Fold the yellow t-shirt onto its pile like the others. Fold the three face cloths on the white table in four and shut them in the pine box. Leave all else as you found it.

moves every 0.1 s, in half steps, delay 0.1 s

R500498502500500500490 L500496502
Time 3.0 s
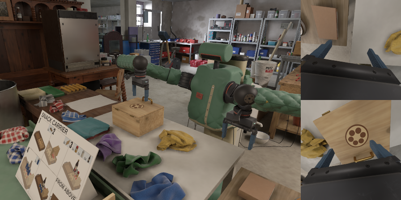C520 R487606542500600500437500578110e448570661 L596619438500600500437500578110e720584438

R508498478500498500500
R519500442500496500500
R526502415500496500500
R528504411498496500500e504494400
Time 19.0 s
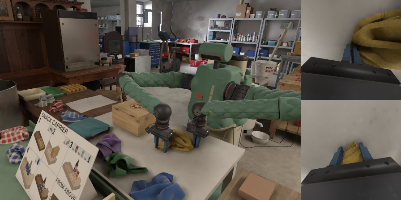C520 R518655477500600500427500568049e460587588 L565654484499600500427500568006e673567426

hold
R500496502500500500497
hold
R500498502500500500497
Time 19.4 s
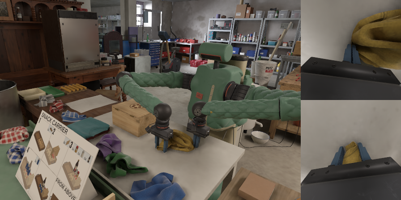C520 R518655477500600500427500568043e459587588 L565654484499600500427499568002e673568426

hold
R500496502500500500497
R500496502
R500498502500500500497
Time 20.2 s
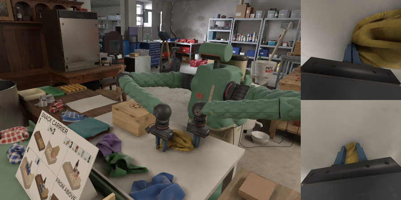C520 R518655477500600500427500568032e460587588 L565654484499600500427499568002e673568426

hold
R500496502498500500497
hold
R500498504500500500497
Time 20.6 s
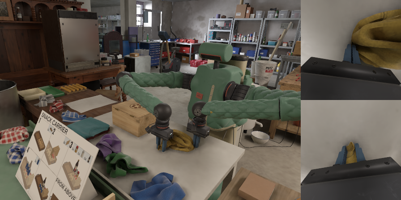C520 R518655477500600500427500568026e460587588 L565654484499600500427499568002e673568426

hold
R500498502500500500497
hold
R500496502500500500497
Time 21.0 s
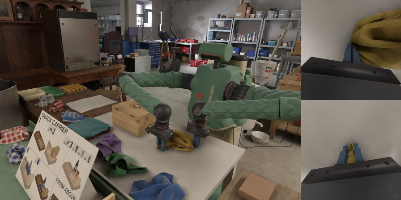C520 R518655477500600500427500568020e459588588 L565654484499600500427499568002e673568426

hold
R502498502500500500497
hold
R500498502500500500497
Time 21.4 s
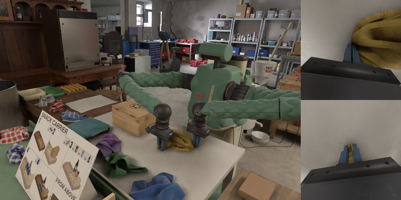C520 R518655477500600500427500568014e460587588 L565654484499600500427499568002e673568426

hold
R500496504498500500497
hold
R500496502500500500497
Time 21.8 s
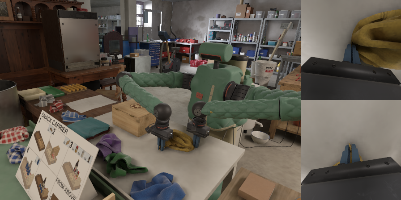C520 R518655477500600500427500568007e459588588 L565654484499600500427499568002e673568426

hold
R500498502
hold
hold
R500498502500500500507
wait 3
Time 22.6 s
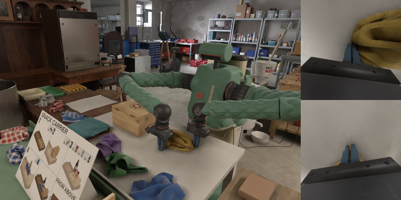C520 R518655477500600500427500568005e460588588 L565654484499600500427499568002e673568426

hold
hold
R502496502500500500490
hold
R500498502
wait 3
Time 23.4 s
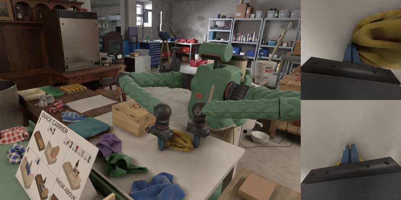C520 R518655477500600500427500568005e460588588 L565654484499600500427499568002e673568426

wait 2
R500474508 L506478492
R500448514 L512454480
R502438518 L516440478
R502440520 L516440478e532490509
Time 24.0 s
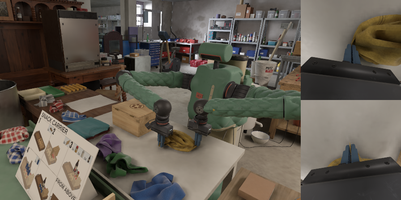C520 R518648478500600500427500568005e459585590 L567648481499600500427499568002e677568427

R503444526 L511442472
R503450534 L511448468
R503454540 L511456462
R505456548500500500500e493478528 L511456458
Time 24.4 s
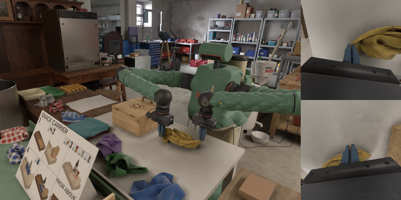C520 R518637484500600500427500568005e458579594 L570637474499600501427499568002e686566429

R505460552 L513458458
R505458552 L513458460
R505458552 L511458458
R505458552 L511458458498500498500e514496506
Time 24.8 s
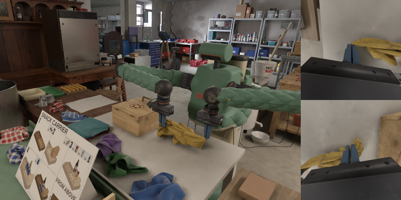C520 R519628495500600500427500568005e456574603 L573628464499600501427499568002e694569430

R505458552 L513458456
R505460550 L513460460
R503476532 L510476476
hold
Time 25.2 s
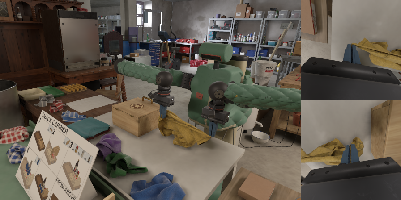C520 R521620505500600499427501568005e454569612 L575620455499600500427499568002e699569432

L500498500498498500490
hold
R498496504
hold
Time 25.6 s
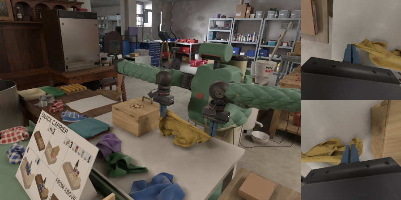C520 R521620505501600500427501568005e454569612 L575620455499600500427499568002e699569432

L504496500500500498500
hold
hold
hold
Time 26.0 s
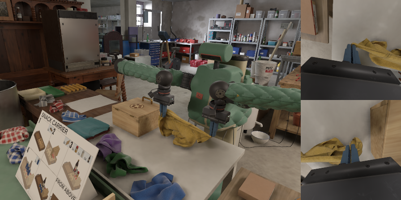C520 R521619505501600499427501568005e454569612 L575619455499600501427499568002e699569432

L502496502
R498492504e502494494 L502492502e490490498
R498484504e502486494 L502484502e490482498
R498474504e500482492 L502474502e492476496
R498470504e500478492 L502468500e492470496
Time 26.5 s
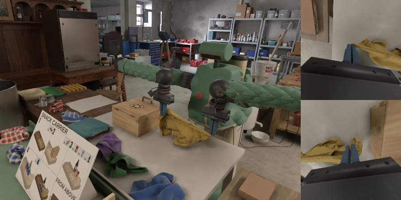C520 R521617505500600500427501568005e454567613 L575617455499600501427499568002e699567432

R498462504e500470492 L502462500e492462496
R498456504e500466492 L502456502e492458498
R498448504e502460494 L502448502e490454498
R498448504e502462492 L502448502e490456498
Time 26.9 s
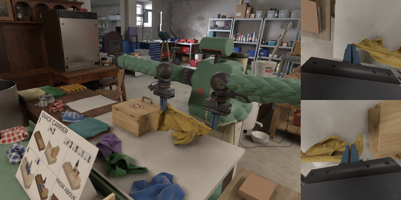C520 R521609505501600499427501568005e454559613 L575608455499600501427499568002e699560432

R498452504e502464492 L502452500e490458496
R498458504e500466492 L502456500e492458496
R498456504e500464492 L502456500e492456496
R498456504e500462492 L502456502e492456498
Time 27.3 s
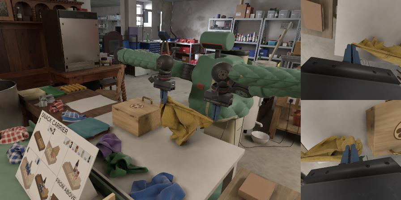C520 R521598505501600499427501568005e454550613 L575598455499600501427499568002e699551432

R498460506e500466492 L502460502e492460496
R498456506e500464492 L502454502e490456496
R498454504e502462492 L502452502e490454498
R498460504e502466492 L502458502e492458498
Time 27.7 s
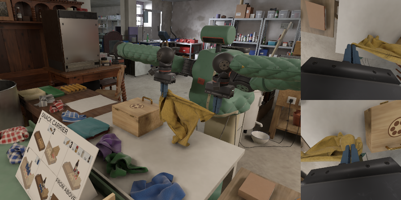C520 R521589505501600499427501568005e454540613 L575589455499600501427499568002e699541432

R498464504e500472492 L502462502e492464496
R498462504e500472492 L502462500e490462496
R498460504e500468492 L502460500e490460496
R498458504e500466492 L502458502e490458496
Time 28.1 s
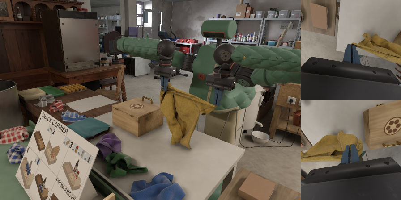C520 R521581505501600499427501568005e454531613 L575580455499600501427499568002e699532432

R498452504e500462492 L502452502e490454496
R498456506e500464492 L502456502e490456496
R498458506e500464492 L502456502e490456498
R498458504e502466492 L502456502e492456498
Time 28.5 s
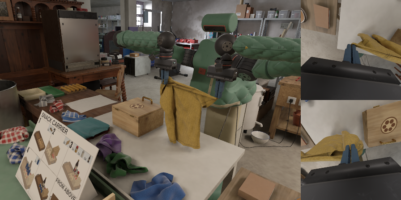C520 R521571505500600499427501568005e454522613 L575571455499600501427499568002e699523432

R498460504e502470492 L502460502e490462498
R498466504e500474492 L502466502e490468496
R498466504e500472492 L502464500e490466496
R498464504e500472492 L502462500e490462496
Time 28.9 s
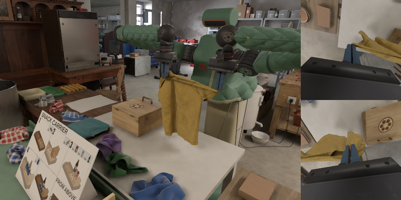C520 R521563505501600499427501568005e454514613 L575563455499600501427499568002e699515432

R498460506e500470492 L502460502e490460496
R498458506e500468492 L502458504e490458496
R498458506e500466490 L504458502e490458496
R498458506e500466490 L504458502e490458496
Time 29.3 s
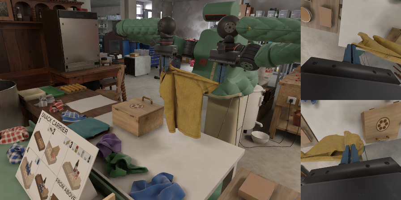C520 R521555505501600499427501568005e454506613 L575554455499600501427499568002e699506432

R498452504e502460490 L502452502e490454496
R498456504e502462490 L502454502e488454496
R498456506e502464490 L502456502e490454496
R498460506e500466492 L502458502e490456496
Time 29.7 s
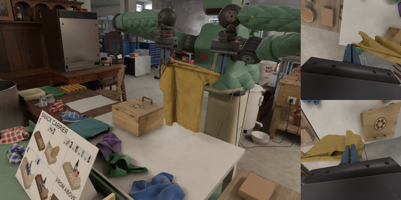C520 R521545505500600499427501568005e454496613 L575545455499600501427499568002e700497432

R498464504e500468490 L502462502e490458496
R498472504e500476490 L502472502e490464496
R498480506e500486490 L502480500e490474498
R498488506e500494494 L502486500
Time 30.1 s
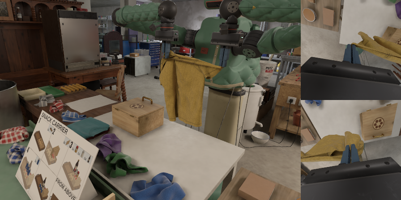C520 R521538505501600499427501568005e454488613 L575538455499600501427499568002e700488432

R498492504
L502496502
hold
hold
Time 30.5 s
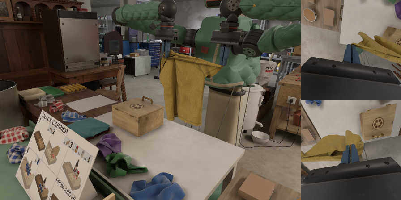C520 R521537505501600500427501568005e454486613 L575537455499600501427499568002e700487432

hold
hold
hold
hold
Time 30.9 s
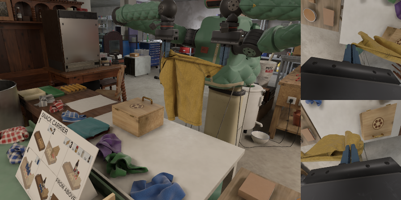C520 R521537505500600499427501568005e454486613 L575537455499600501427499568002e700487432

hold
hold
hold
hold
hold
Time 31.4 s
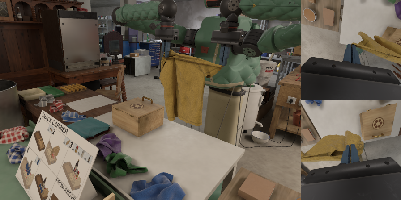C520 R521537505500600500427501568005e454486613 L575537455499600501427499568002e700487432

hold
hold
R526504511504498498500 L528514509500498496500
R552508515506498496500 L554530515504498494500
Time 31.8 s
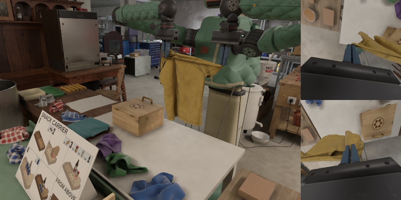C520 R521537505501600500427501568005e454486613 L576537455500600501427499568002e700486432

R566510515508498494500 L566536515506500492500
R566510515510500494500 L566534515506500492500
R564510517510500494500 L564536519506498492500
R560510519508498494500e511506464 L562536519506498490500
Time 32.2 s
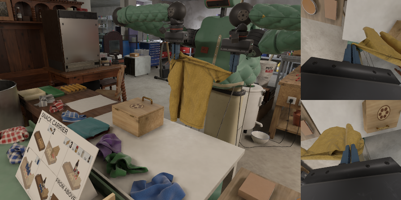C520 R535540508505600505427500568005e456487606 L589545458504600506427499568002e710496434

R560512519508498492500 L562536519506500490500
R560510519508498492500 L560534519508500492500
R560514521510498492500 L560538523508500492500
R559520525510500494500 L559542525506500490500
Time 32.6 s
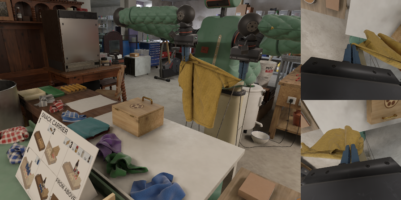C520 R549543511511599510427501568005e458488599 L602553461509599512427499568002e720506438

R555526531510500492500e507524470 L553544529506500490500
R549530537510498492500e504524478 L549546533508500490500
R547534541510498492500 L547548537508500490500
R545534537510498490500 L543550535508498490500
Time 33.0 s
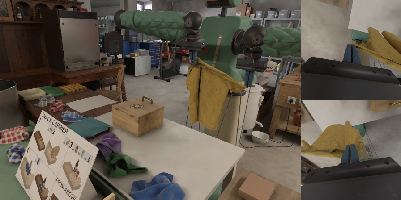C520 R560549517516597517427500568005e459491594 L613563467515597518427499568002e728515442

R535540531510498492500 L537554529506498490500
R522546522506498494500 L526558519504500492500
R508556508e500540486 L512564508502500496500
R494562498 L500566500
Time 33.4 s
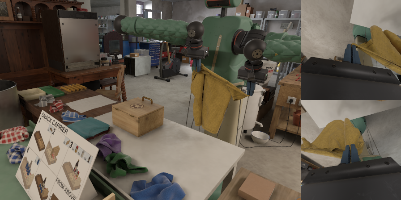C520 R567559521521595521427501568005e459499591 L619576472520595523427499568002e733521444

R482558486 L492560490498500500500
R472554477500500502500 L484554480496500502500
R467548469498498504500 L477546474494500502500
R463544465496498504500e504524488 L475544472492500502500
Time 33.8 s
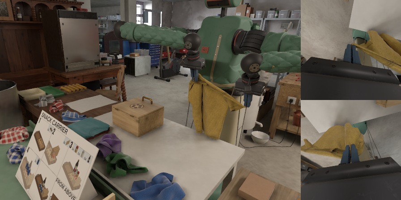C520 R563572517521595522427500569005e459507590 L616589469519595523427499568002e730520443

R461544463496498504500e504520488 L473544471e463494475
R459544463496498506500 L471542469494500504500e464504477
R459544463496498506500 L471544469494500504500e462502479
R459542461496500504500 L471542469494498504500
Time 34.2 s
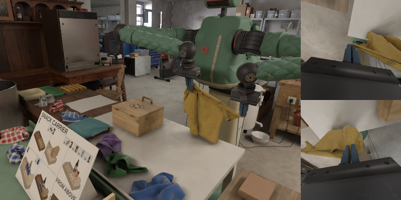C520 R555582508518597519427500568005e459511588 L610598462517596520427499568002e724519439

R459544463496500504500 L471542469494498502500
R459544463496498504500 L471542471494500502500
R459544463494498504500 L471540473494500504500
R461544463494498504500 L473540471494500504500
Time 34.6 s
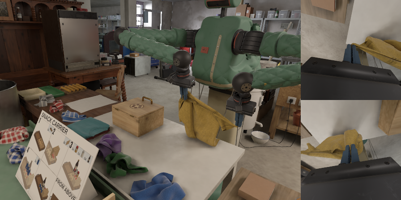C520 R546592499516597516427500568005e459516587 L603608455515597517426499568002e717518435

R461546463496498506500 L473542471492500504500
R461548463496500506500 L473540469492500504500
R461546465494500506500 L473540469494500504500
R461548465e512522480 L471540471494500504500e456510481
